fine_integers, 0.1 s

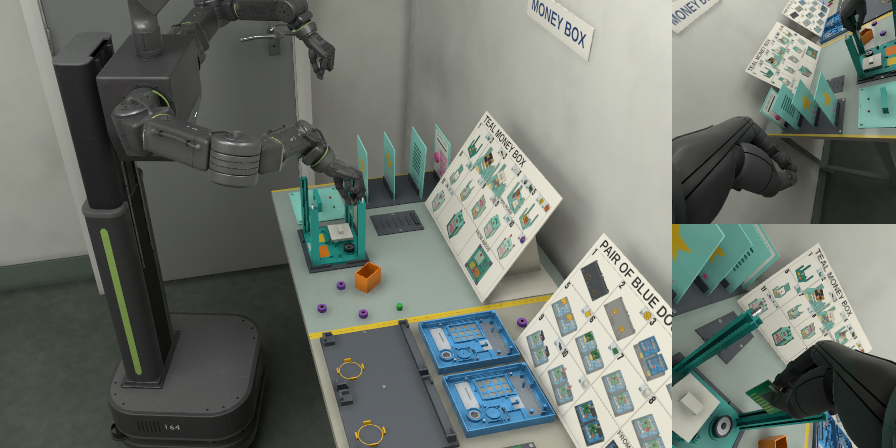R 526 -137 144, 15 -20 -97, 96 26 9, 0, tips 13 33 104, 20 43 106, 5 44 106, -9 36 47, -18 35 43. L 425 328 258, 1 0 -100, -88 48 0, 0, tips 11 -32 104, 16 -40 105, 5 -37 59, -8 -34 52, -18 -33 47. Base. Camera 581 -1577 1092, -5 82 -58, 100 5 -2
52618,-13688,14356,17705,22933,-971,0,1273,3339,10440,1969,4316,10553,529,4382,10555,-892,3576,4734,-1849,3539,4316,42524,32758,25807,-15993,26974,-35,0,1082,-3233,10411,1623,-4019,10468,524,-3670,5868,-810,-3437,5220,-1772,-3303,4729,0,0,0

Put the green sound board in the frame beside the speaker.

49693,-16055,11478,17682,22760,-1284,0,1381,4305,10092,1835,3781,10351,492,3991,10379,-910,3600,4724,-1819,3540,4317,42534,32732,25805,-15990,26968,-28,0,1163,-3570,10354,1624,-4160,10474,523,-3670,5858,-814,-3443,5200,-1750,-3304,4726,5,-12,1
